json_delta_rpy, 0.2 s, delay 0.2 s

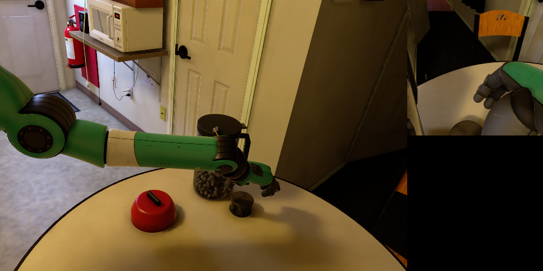R 772 -376 848, 26 33 -91, 79 -61 0, 94, tips 21 1 154, 30 115 155, 6 115 154. Camera 147 -730 1423, 65 57 -50, 70 -71 9

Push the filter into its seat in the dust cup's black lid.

{}
